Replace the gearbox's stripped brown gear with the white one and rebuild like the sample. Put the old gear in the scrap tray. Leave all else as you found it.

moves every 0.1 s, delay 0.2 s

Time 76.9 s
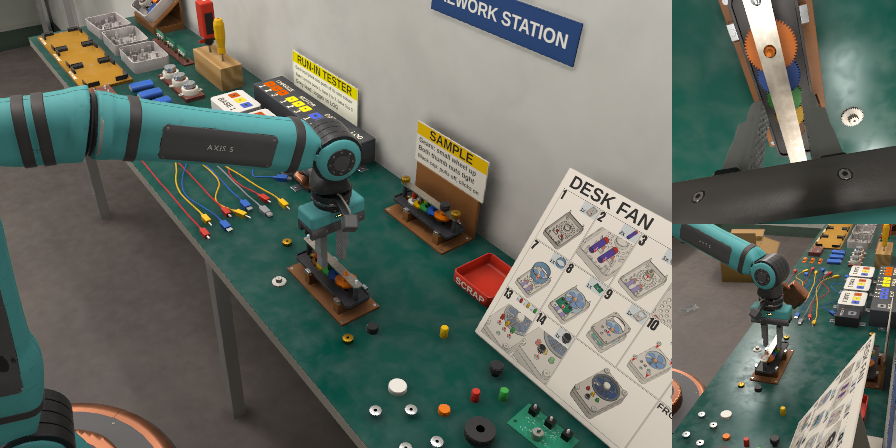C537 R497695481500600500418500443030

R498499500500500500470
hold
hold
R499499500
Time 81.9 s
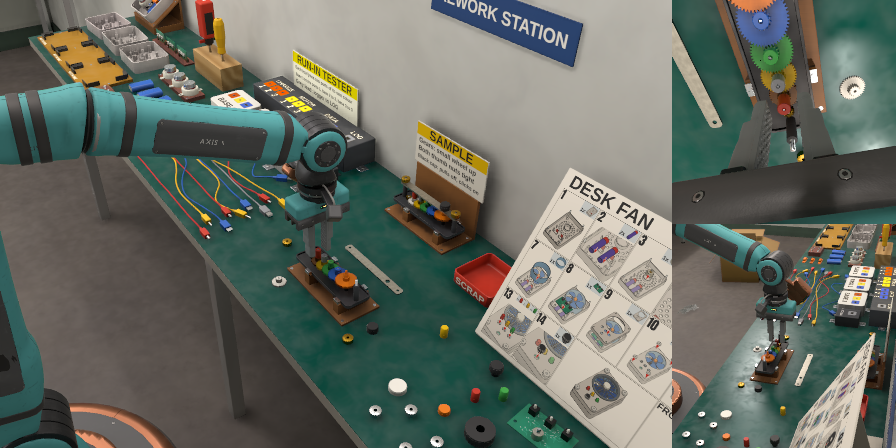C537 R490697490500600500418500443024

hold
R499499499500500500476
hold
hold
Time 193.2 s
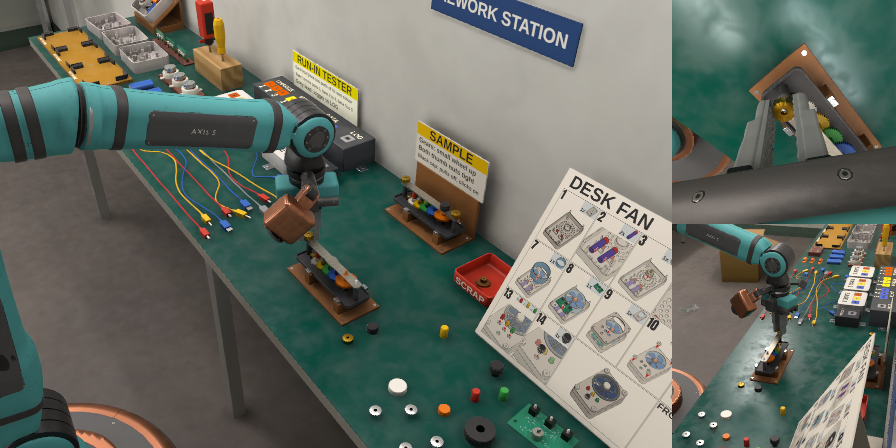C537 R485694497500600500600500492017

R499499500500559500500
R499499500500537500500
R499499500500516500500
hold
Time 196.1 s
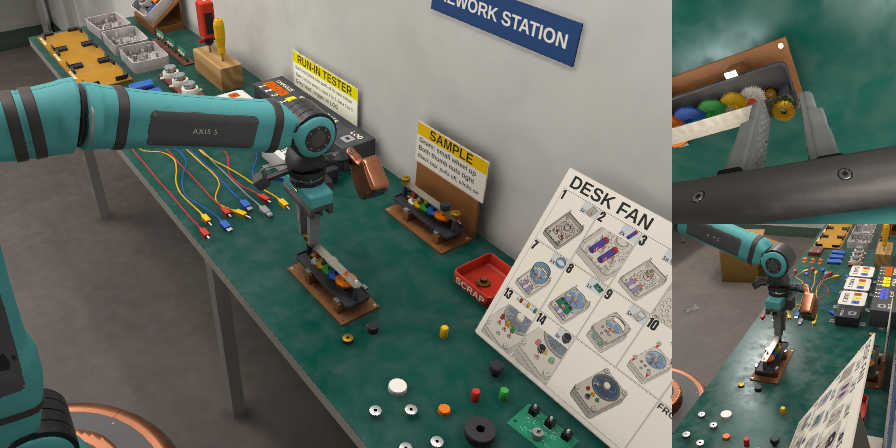C537 R485694497500600500434500575027

R499499499500428500500
R499498499501428500500
R499498500501428500500
R499499500501428500500
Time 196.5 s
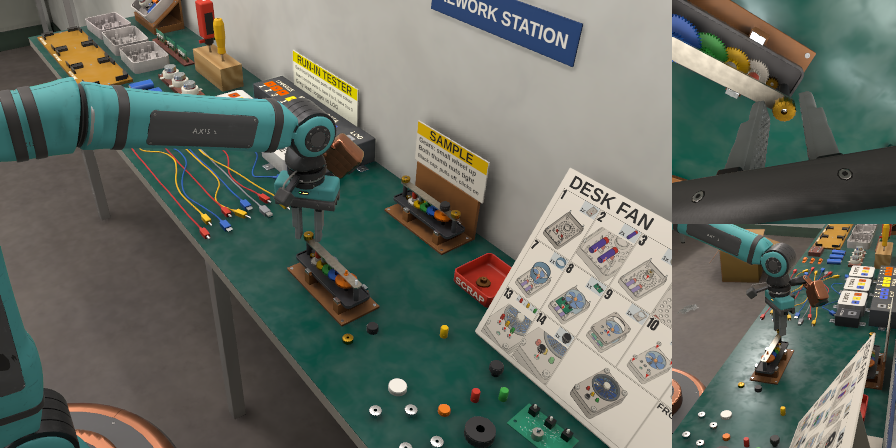C537 R485694497500600499400500501027

R499499500500427500500
R499499500500427500500
R499499500500428500500
R499499500500428500500
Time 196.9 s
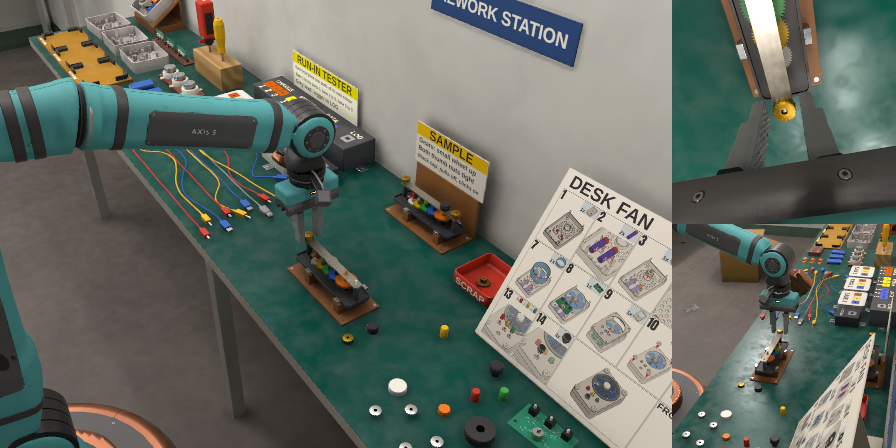C537 R486694497500600500433500426027

R499499499500428500500
R499499499499432500500
R499499499499451500500
hold
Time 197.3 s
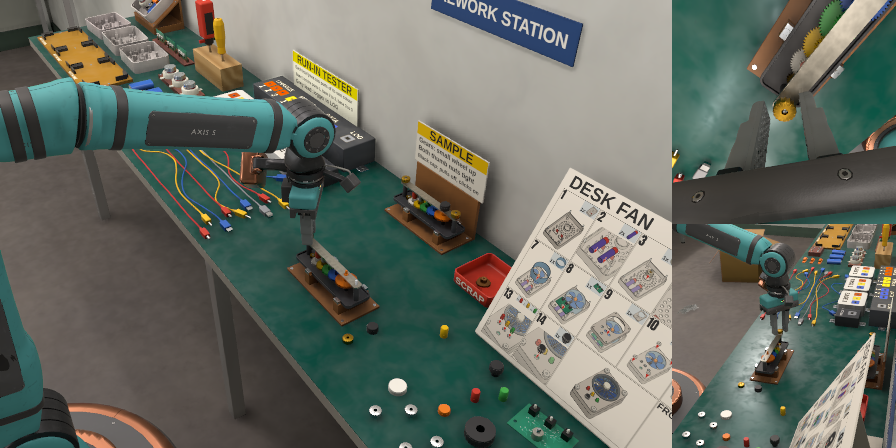C537 R485694497500600501509501400027

hold
R499498500500498500473
hold
hold
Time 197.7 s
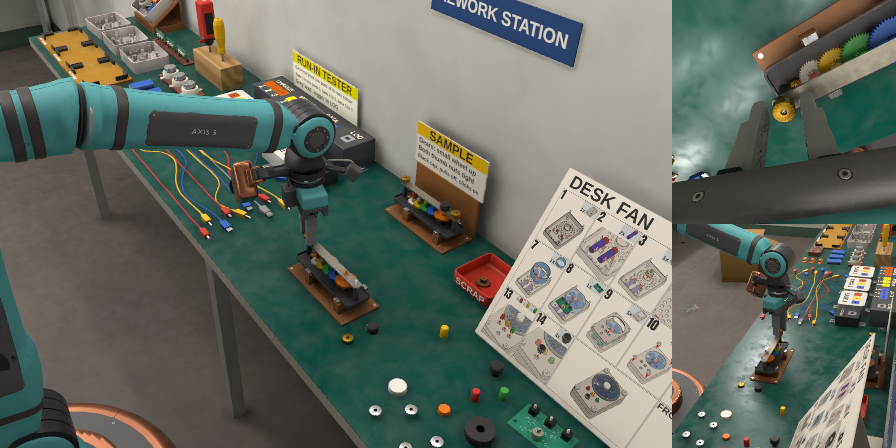C537 R486694497500600500532500405023

hold
R499499500500504500500
R499499500500520500500
R499499500500540500500
R499499500500557500500
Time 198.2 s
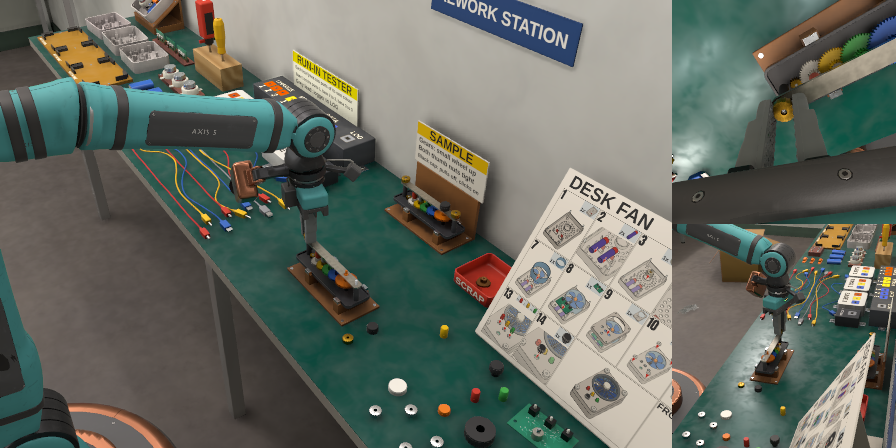C537 R486694497500600500530500405016

R499499500500566500500
R499499500500570500500
R499499500500572500500
R499499500500572500500
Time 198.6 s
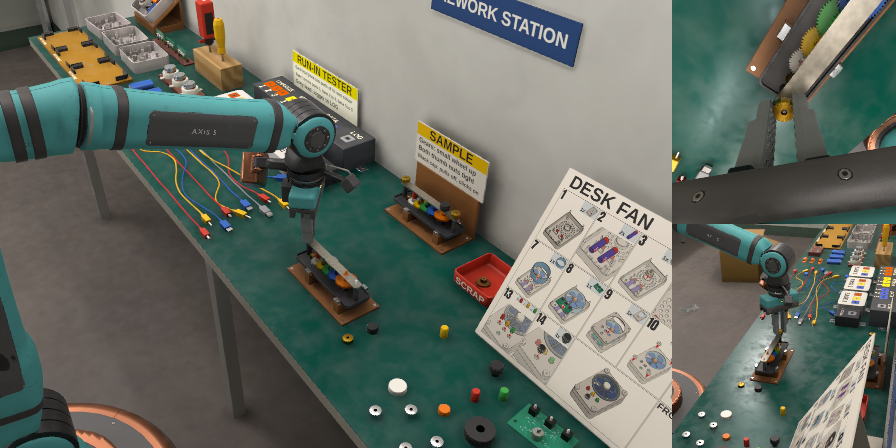C537 R486694497500600500467500405016

R499499500500572500500
R499499500500572500500
R499499500500572500500
R499499500500572500500
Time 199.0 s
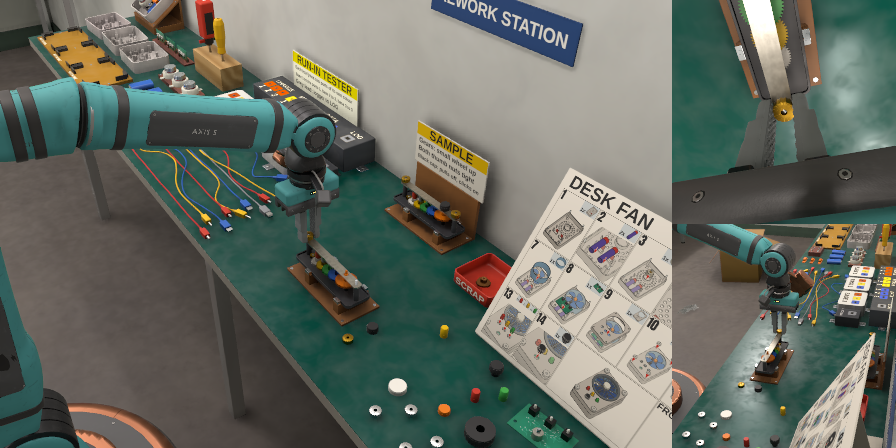C537 R485694497500600500408500461016

R499499500500572500500
R499499500500569500500
R499499500500562499500
R499499500500543499500
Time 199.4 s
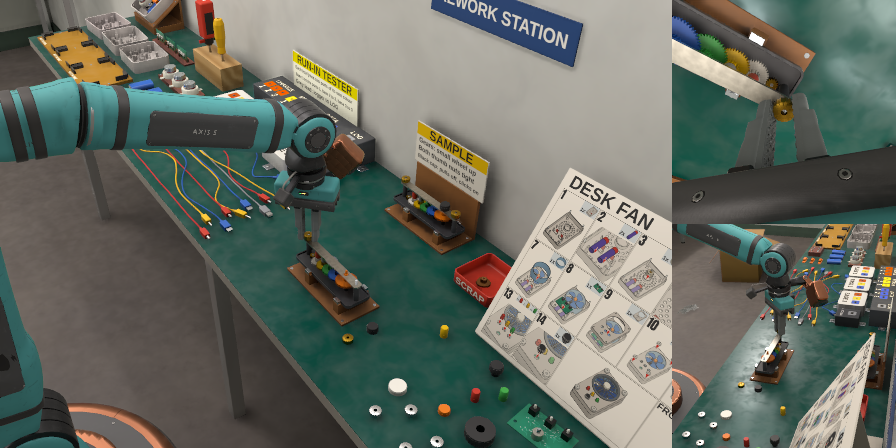C537 R485694497500600500409500542016

hold
hold
hold
hold
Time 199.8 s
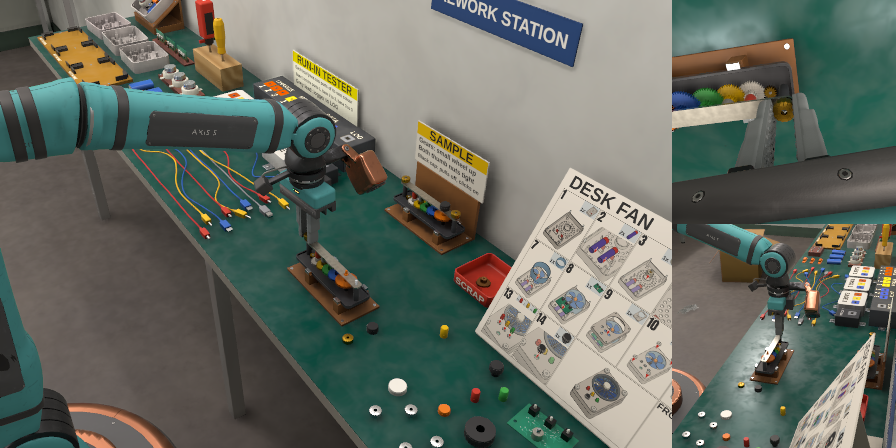C537 R485694497500600500438500579016

R499498500500515500500
R499498500500531500500
R499499500500550500500
R499499500500562500500
